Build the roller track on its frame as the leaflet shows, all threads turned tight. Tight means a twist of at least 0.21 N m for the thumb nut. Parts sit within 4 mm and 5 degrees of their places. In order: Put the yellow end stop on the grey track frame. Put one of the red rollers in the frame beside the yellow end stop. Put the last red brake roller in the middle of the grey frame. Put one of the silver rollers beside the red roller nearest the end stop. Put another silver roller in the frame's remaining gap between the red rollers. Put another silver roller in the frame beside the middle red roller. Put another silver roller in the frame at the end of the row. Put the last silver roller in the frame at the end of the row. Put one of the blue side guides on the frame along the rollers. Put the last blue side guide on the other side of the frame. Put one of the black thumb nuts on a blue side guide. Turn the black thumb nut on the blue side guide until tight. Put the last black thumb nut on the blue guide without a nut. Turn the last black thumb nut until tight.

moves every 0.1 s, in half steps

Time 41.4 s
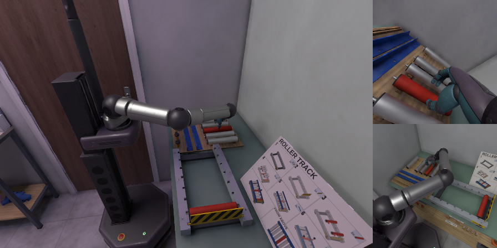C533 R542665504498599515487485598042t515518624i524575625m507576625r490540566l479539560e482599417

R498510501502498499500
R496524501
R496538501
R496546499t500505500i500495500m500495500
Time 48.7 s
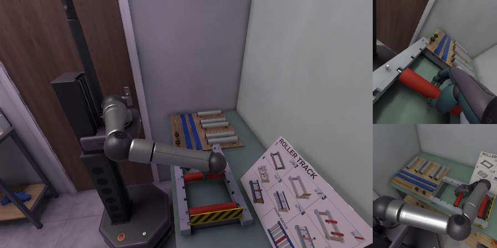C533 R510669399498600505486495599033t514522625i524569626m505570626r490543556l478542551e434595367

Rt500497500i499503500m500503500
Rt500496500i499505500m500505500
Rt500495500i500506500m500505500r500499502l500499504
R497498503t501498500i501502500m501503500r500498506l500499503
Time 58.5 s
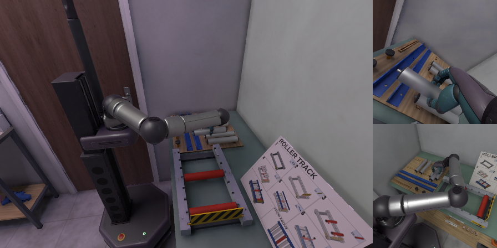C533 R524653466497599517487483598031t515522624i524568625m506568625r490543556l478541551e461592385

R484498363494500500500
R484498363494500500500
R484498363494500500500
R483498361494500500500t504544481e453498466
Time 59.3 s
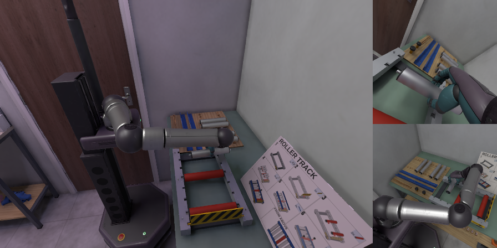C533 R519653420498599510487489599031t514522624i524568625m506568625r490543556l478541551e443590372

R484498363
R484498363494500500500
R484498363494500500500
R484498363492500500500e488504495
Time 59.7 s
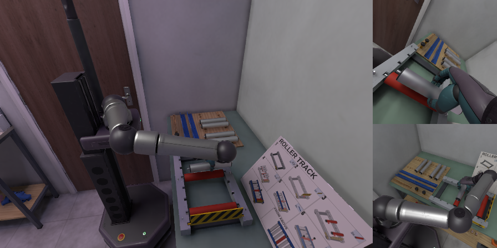C533 R517653397498600507487492599031t514522624i524568625m506568625r490543556l478541551e439590370

R484498363492500500500
R483508368494500500500
R483522376494500500500
R487538404
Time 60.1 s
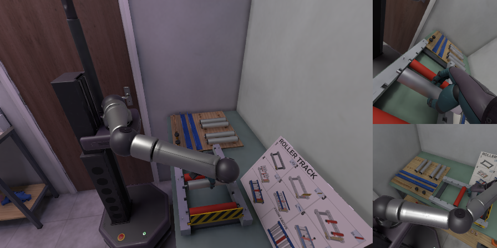C533 R515656375498600504487496599031t514522624i524568625m506568625r490543556l478541551e439592370

R492546442
R495542474
hold
R498510499
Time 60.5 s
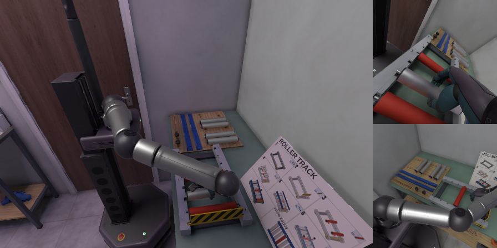C533 R514662370498600503487496599031t514522624i524568625m506568625r490543556l478541551e441595371

hold
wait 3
Rt506544480
R499496504
R497496505
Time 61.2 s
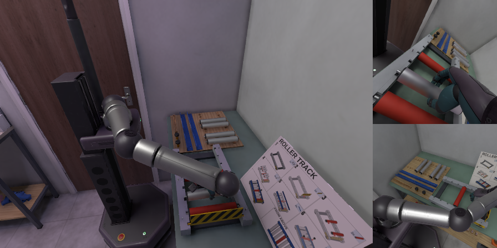C533 R514662370498600503487497599031t514522624i524568625m506569625r490543556l478541551e441596371

hold
hold
R499496502
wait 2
R499508502498502501500
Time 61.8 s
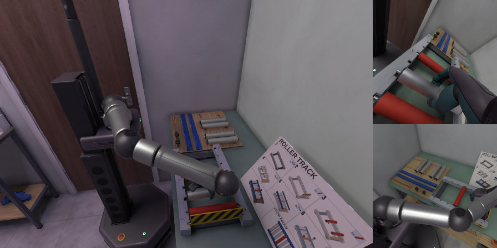C533 R514662370498600503487497599031t514522624i524568625m506569625r490543556l478541551e441596371

R497520503498504501500
R497528503
R498528501
R498526501e501522502
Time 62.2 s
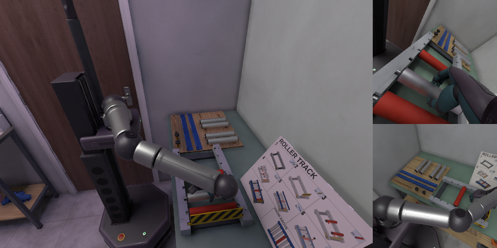C533 R514667370498600502489497599031t514522624i524568625m506569625r490543556l478541551e441597371

R499524502
R499516502
hold
hold
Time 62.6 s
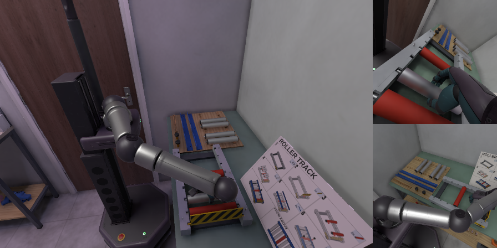C533 R514670370498600502489497599031t514522624i524568625m506569625r490543556l478541551e442600371

hold
R498500501t503524494i498488497m499489496
Rt499500500i500499500m500499500
Rt500498500i500502500m500502500
Rt500497500i500504500m500504500
Rt501495500i500506500m500506500r500499502l500499501
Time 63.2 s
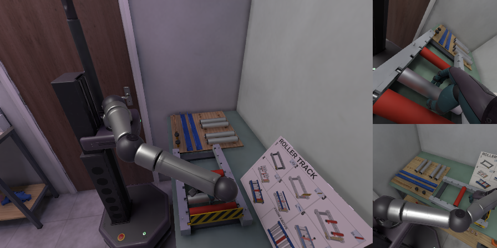C533 R514670370498600502489497599037t514519624i524571626m506571626r490543556l478541551e442600371

Rt501497500r500496504l501497503
Rt501500500i500501500m500501500r500499505l501498505
Rt500503500r500499503
R497496503t500503500r500501504
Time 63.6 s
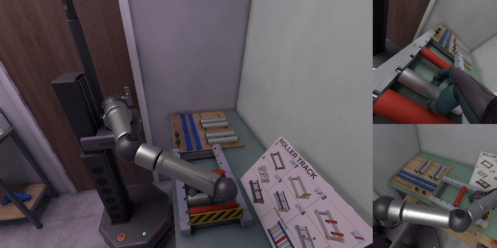C533 R514670370498600502489497599041t515518625i524574626m506575626r490541561l479539556e442600371

Rl500500502
R499486502r500500503
R499468502l500500502
R499444511t501502500r500500502
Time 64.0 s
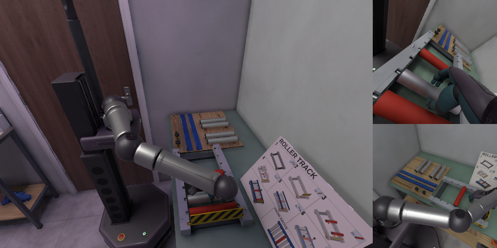C533 R514667370498600502489497599040t515519625i524574626m506574626r490541564l478539558e441599371

R501420525t500501500r500500502l501500502
R505416555t500498500i500502500m500502500r500499501
R511434590e486458496
R515460618e493474498
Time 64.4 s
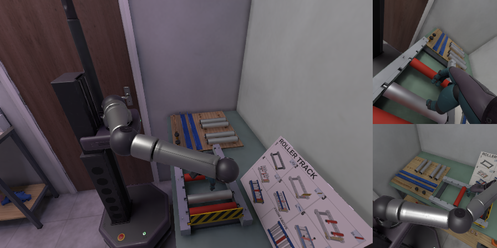C533 R516656380498600502489498599043t515518625i524576626m506576626r490540566l479539559e439591370

R518480634e496482501
R518492641e506490505
R518496643e517492510
R518496643e525494514
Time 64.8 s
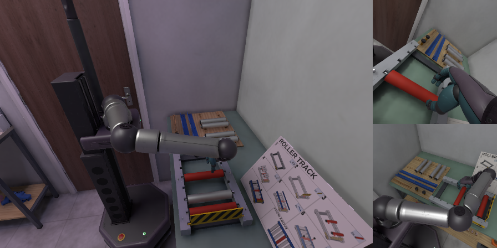C533 R519654402498600502489498599044t515518624i524576626m506576626r490540566l479539559e440589370

R518498643e532496518
R518498643501500498500
R518498643
R518498643
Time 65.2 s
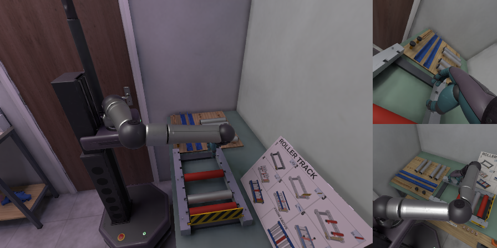C533 R523654426498600502489498599044t515518624i524576626m506576626r490540566l479539559e446588374

R518498643e557498538
R518500641
R518498641
R518498641501498498500
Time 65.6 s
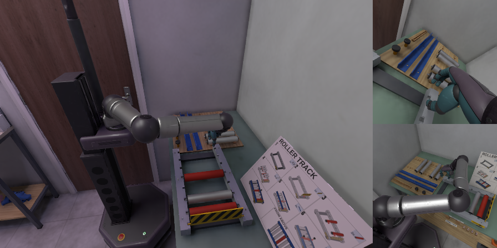C533 R526654446498600502489498599044t515518624i524576626m506576626r490540566l479539559e455587380

R518498643e565498560
R518498643e567504566
R518498641
R518498641
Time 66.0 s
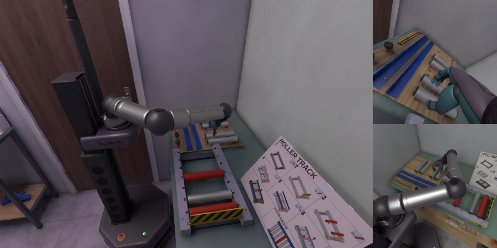C533 R529654469499600502488498599044t515518624i524576626m506576626r490540566l479539559e466586391

R518500641
R518500641
R519500640e559508597
R518498641e554510601
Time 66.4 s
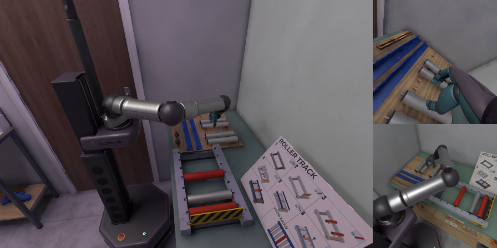C533 R533655496499600502488498599044t515518624i524576626m506576626r490540566l479539559e476586406

R518500641e552516608
R518500641499498498500
R517504639
R515516633
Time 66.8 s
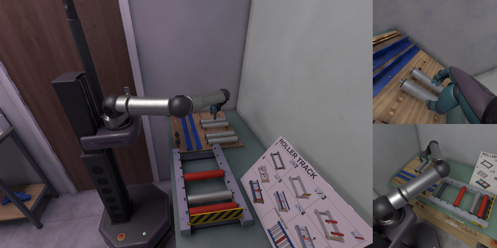C533 R536655516499600502487498599044t515518624i524576626m506576626r490540566l479539559e484588424

R515534623
R511550595
R506556559
R503548526
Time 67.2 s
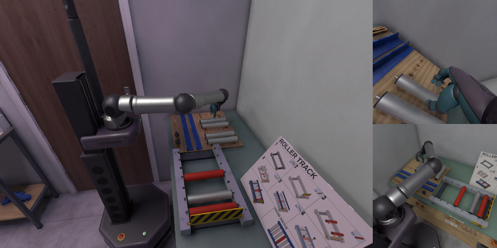C533 R538663534499600502487498599044t515518624i524576626m506576626r490540566l479539559e488593441

R500528508
hold
hold
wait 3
R498498494
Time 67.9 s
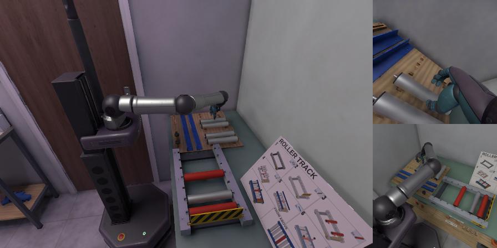C533 R538666535500600502487498599044t515518624i524576626m506576626r490540566l479539559e488595442

hold
hold
hold
hold
R497510497
